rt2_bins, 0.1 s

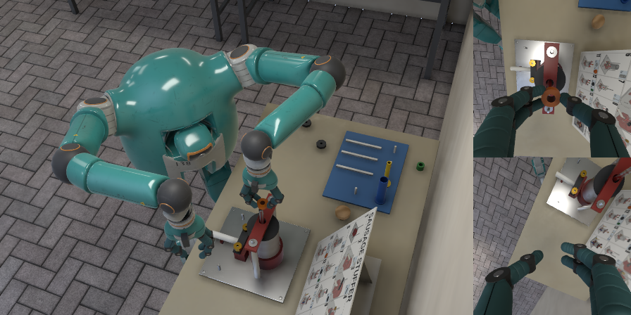R 546 -132 350, -2 0 -100, 27 96 0, 27, tips 0 -22 145, 12 22 147, -12 21 147. L 453 91 288, 0 1 -100, 70 71 0, 20, tips 0 19 145, 12 -18 146, -12 -18 146. Base. Camera 1216 -184 1463, -61 18 -77, 39 92 -10

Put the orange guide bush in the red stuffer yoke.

0 128 128 128 128 128 128 200 128 128 128 128 128 128 128 128 128 128 128 128 128 128 128 244 128 128 128 128 128 128 128 128 128 128 128 128
